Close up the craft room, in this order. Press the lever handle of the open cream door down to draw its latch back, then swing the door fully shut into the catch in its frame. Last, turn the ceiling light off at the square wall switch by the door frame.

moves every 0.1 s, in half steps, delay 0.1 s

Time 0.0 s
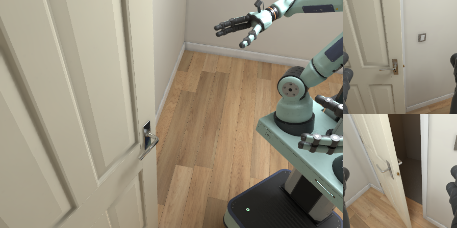C546 R564663517414529457462522590152t500408677i515590678m485590678e681616485 L603651393414508550550499586152t500592677i515409678m485409678e740666320

hold
R492508494502494498500
R479518481504488496500
R467528471506482494500
R461534465508476494500
R454542456510472494500
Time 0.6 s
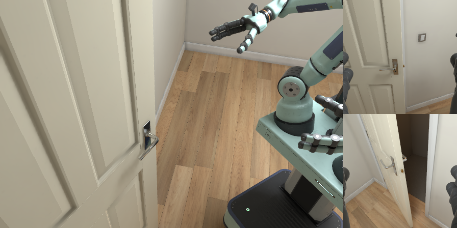C546 R559668512420533450454520587152t500408677i515590678m485590678e678614490 L603651393414508550550499586152t500592677i515409678m485409678e740666320

R446550444514470495500
R442556434518470495500
R445556426520472497500e428480543
R449554424522474501500e433484532
R451552420524478503500
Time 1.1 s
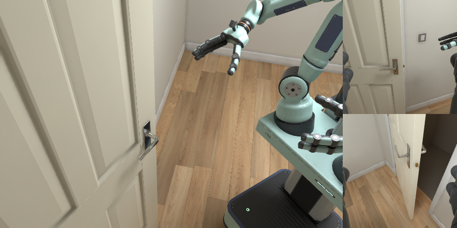C546 R545682496437545436433511573152t500408677i515590678m485590678e662609506 L603651393414508550550499586152t500592677i515409678m485409678e740666320

R453550416526482505500
R457550414528486507500
R461548413530490509500
R463548409530492509500
R467544411530496509500
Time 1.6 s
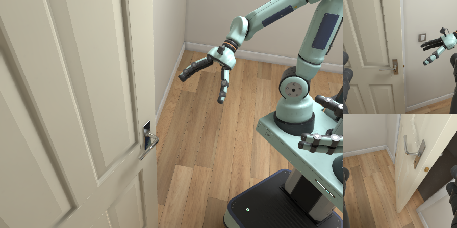C546 R534695473444557440423490562152t500408677i515590678m485590678e648606511 L603651393414508550550499586152t500592677i515409678m485409678e740666320

R471540419530500509500
R477534425530500509500
R482528435526502509500e454500504
R484524443522502509500e450502512
R486524447522504507500e435508528
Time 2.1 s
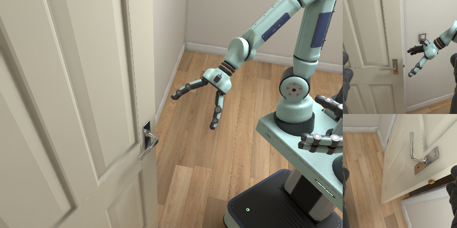C546 R527705453440566455423469556152t500408677i515590678m485590678e635606513 L603651393414508550550499586152t500592677i515409678m485409678e740666320

R486522449522504505500e423512529
R484518447520504507500
R486520449520502505500
R488518452520502505500
R486518453520504505500e384536504
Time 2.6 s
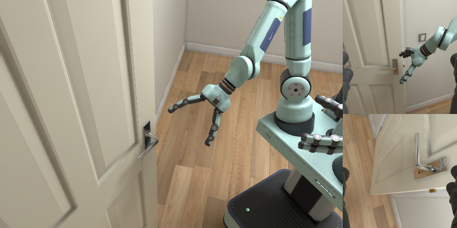C546 R523711440436571469426456551152t500408677i515590678m485590678e614610519 L603651393414508550550499586152t500592677i515409678m485409678e740666320

R486522451520504505500e382540488
R486522449522504505500
R484524449522504505500
R482526445524504505500
R480528441526504505500
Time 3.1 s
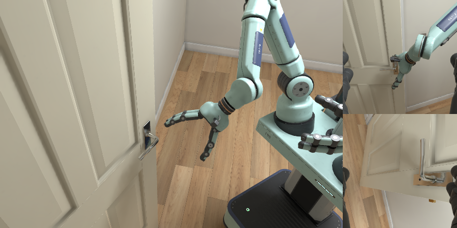C546 R519717427433573485430444544152t500408677i515590678m485590678e584620515 L603651393414508550550499586152t500592677i515409678m485409678e740666320

R476532437530504505500
R472536433532504503500
R468540433534502501500e438564384
R464542439534500501500e450566390
R464538455530498501500
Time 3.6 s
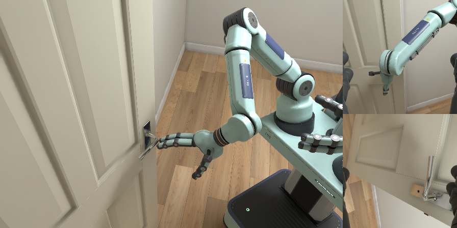C546 R512726411432573507432433528152t500408677i515590678m485590678e563635488 L603651393414508550550499586152t500592677i515409678m485409678e740666320

R471526477522496501500
R482514493512496500500
R492504502504498500500
R498500500
hold
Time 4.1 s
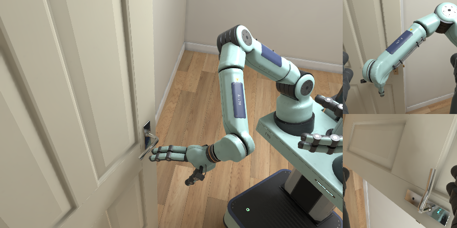C546 R507732407431571517431430516152t500408677i515590678m485590678e558644475 L602651393414508550550499586152t500592677i515409678m485409678e740666320

hold
R484504511
R467510523
R449518536
R438522542e477522535
R438528542e473528535
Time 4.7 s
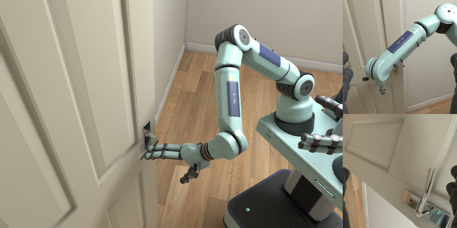C546 R501734410431571516431430517152t500408677i515590678m485590678e556645479 L603651393414508550550499586152t500592677i515409678m485409678e740666320

R447536536500500500500
R465546525
R484550513502500500500
R496546508510500498500
R502542510520498497500
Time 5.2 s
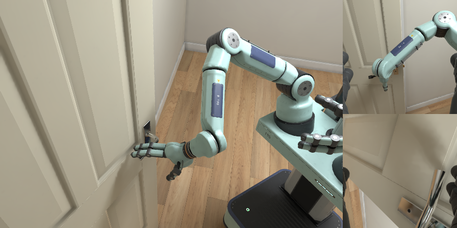C546 R489744418432571517431430516152t500408677i515590678m485590678e550652484 L602651393414508550550499586152t500592677i515409678m485409678e740666320

R505542514530498493500e489532462
R511550522536498489500i500496502e488538458
R513552528538498489500i500494503e491536458
R515548535538496489500m500496502e493532462
R517540537534496487500i500493503
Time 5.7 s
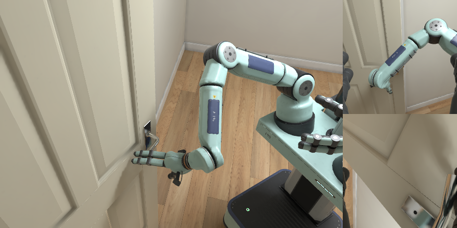C546 R491754423435568534427432496152t500408677i515595676m485595676e548660474 L603651393414508550550499586152t500592677i515409678m485409678e740666320

R513534538530496489500i500492503m500493503
R494526544522494491500i500492503m500491504
R474518551514492495500i500492503m500490504
R450512562506490496500m500489505e480512557
R431510568502488496500m500489505e477512577
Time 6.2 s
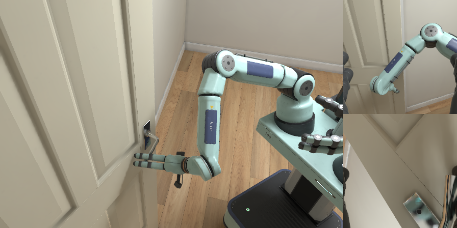C546 R490760432436562545424439475152t500408677i515591678m485595676e546664471 L603651393414508550550499586152t500592677i515409678m485409678e740666320

R413512577498488496500m500488505e479512589
R405510577496486496500m500488505e481516591
R403510573498484496500m500487505
R404508567498484498500m500487505
R408508559496484500500m500487505
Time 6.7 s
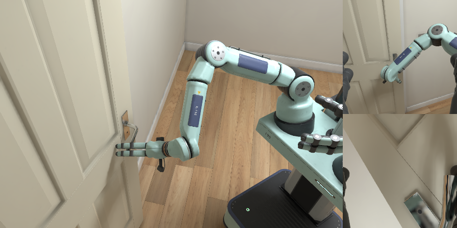C546 R468760448431562537428441463152t500408677i515589678m485593677e542667491 L603651393414508550551499586152t500592677i515409678m485409678e740666320

R414508551496484500500e492522562
R426508543498486498500i500497501m500488505e492526552
R437510538498488500500i500498501
R451510530498492500500i500499501
R461510525498494500500
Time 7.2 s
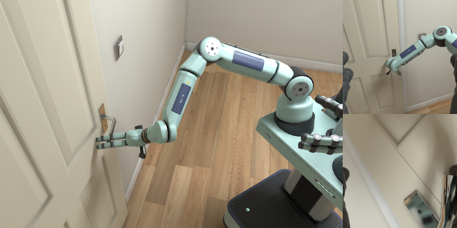C546 R447760458426562527433441454152t500408677i515588679m485591678e540672504 L603651393414508550550499586152t500592677i515409678m485409678e740666320

R471510521498496500500i500499500
R477510517498496500500i500499500
R483510515i500500499
R486510513498498498500i500501500
hold
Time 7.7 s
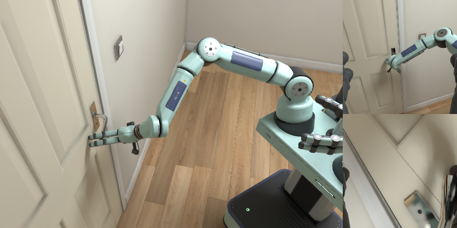C546 R439760461425562524436441451152t500408677i515588679m485591678e540675506 L603651393414508550550499586152t500592677i515409678m485409678e740666320

R496510512i500502500
hold
hold
R496506504492504498500
R496500496486504496500m500491504
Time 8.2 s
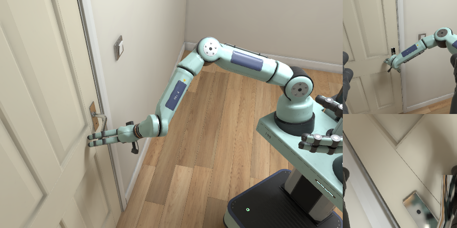C546 R439760461424561522437440451152t500408677i515591678m485589678e540675507 L603651393414508550550499586152t500592677i515409678m485409678e740666320

R495492486476506495500
R495482476468506495500m500494503
R495474474464506493500m500495502e505494526
R497468472460506493500m500497502
R501464474460506493500m500499501
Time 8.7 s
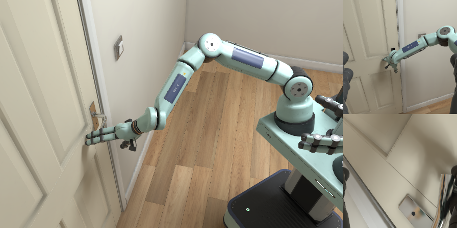C546 R438755454427567509434432468152t500408677i515591678m485585681e541672510 L603651393414508550551499586152t500592677i515409678m485409678e740666320

R505456476462504493500m500501500
R509444482466504495500
R516436489472502495500i500499500m500500499
R538428505482502497500m500502499e533448539
R557428524492504500500m500504498e545434544
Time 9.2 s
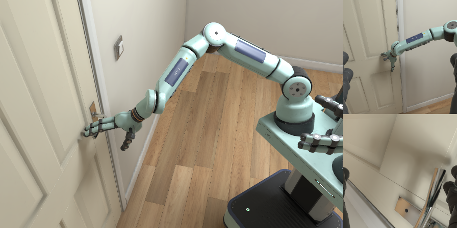C546 R441741449430571492430429490152t500408677i515590678m485586680e545665517 L602651393414508550551499586152t500592677i515409678m485409678e740666320

R562440550492514500500e553430542
R556454566486526500500e557432538
R549462578484532501500m500501499e557436536
R547462584484534501500e559438532
R545464588484534501500e561440528
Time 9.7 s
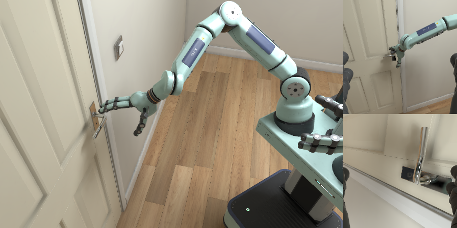C546 R456727464427569498431428511152t500408677i515590678m485590678e558648528 L602651393414508550551499586152t500592677i515409678m485409678e740666320

R543466590484534501500e563444524
R539468591484534501500
R537470593484534501500
R535472593484534501500
R535472595484536501500
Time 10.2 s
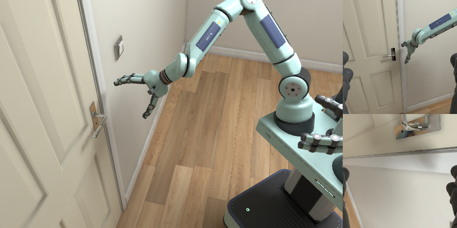C546 R466719488427568509441431542152t500408677i515590678m485590678e575633534 L602651393414508550551499586152t500592677i515409678m485409678e740666320

R531472595484534501500
R529472595484534501500
R525474595484534501500
R521474593484534501500
R513476589486532502500
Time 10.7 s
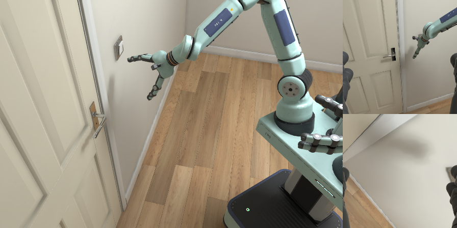C546 R474711514431569521460439568152t500408677i515590678m485590678e592622533 L603651393414508550551499586152t500592677i515409678m485409678e740666320

R503480580488530502500
R494488556490522500500e504504510
R489494534492516500500
R491498516
hold
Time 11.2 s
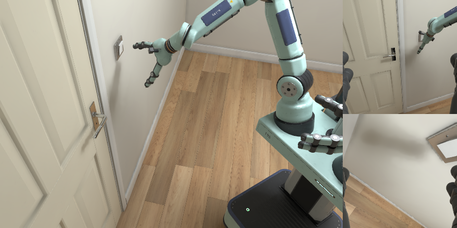C546 R474708529435571528476446581152t500408677i515590678m485590678e596620534 L602651394414508550550499586152t500592677i515409678m485409678e740666320

hold
hold
hold
R484504503
R468510505
R456514508
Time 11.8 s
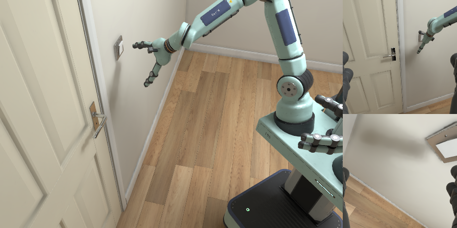C546 R473708529435571528476446580152t500408677i515590678m485590678e595621534 L603651393414508550550499586152t500592677i515409678m485409678e740666320

R456512510
R462506511
R470502507
R476500507
R478500505
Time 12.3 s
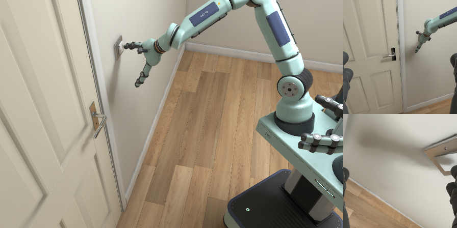C546 R462710532435571528476446581152t500408677i515590678m485590678e586628539 L603651393414508550550499586152t500592677i515409678m485409678e740666320

R480498505
R480498503
R484500503
R490502502i500503499
R506502498i500505498
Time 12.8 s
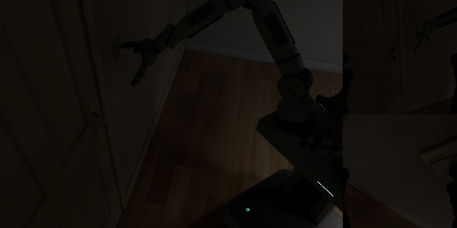C546 R459710533435570530479445581152t500408677i515587679m485590678e583630539 L603651393414508550550499586152t500592677i515409678m485409678e740666320

R528500493
R565490482
R591476473i500501500
R597466469i500499500
R591468471
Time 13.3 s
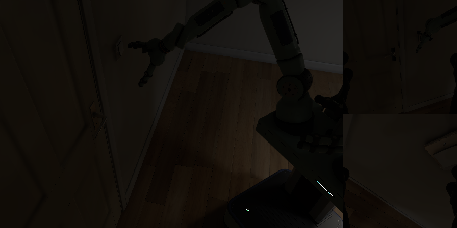C546 R470708529435570528476445580152t500408677i515592678m485590678e593622535 L602651393414508550550499586152t500592677i515409678m485409678e740666320

R571474479
R549480486
R522490493
hold
R500502500
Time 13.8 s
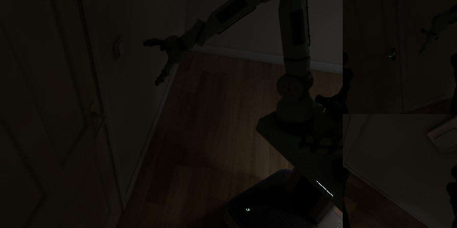C546 R486701524435570528476446580152t500408677i515590678m485590678e609612524 L603651393414508550550499586152t500592677i515409678m485409678e740666320

hold
hold
hold
hold
hold
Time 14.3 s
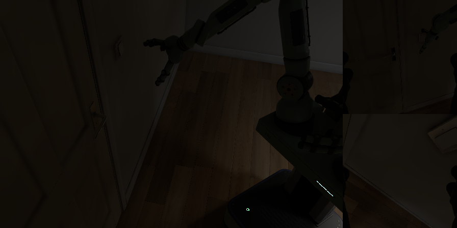C546 R486702524435571528476446581152t500408677i515590678m485590678e608612524 L603651393414508550550499586152t500592677i515409678m485409678e740666320

hold
hold
hold
hold
hold
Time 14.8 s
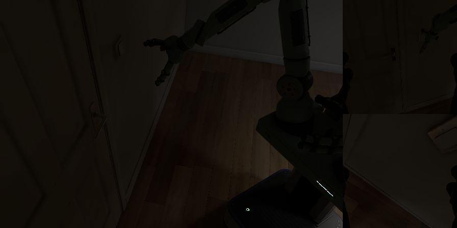C546 R486702524435571528476446581152t500408677i515590678m485590678e608612524 L603651393414508550550499586152t500592677i515409678m485409678e740666320

done
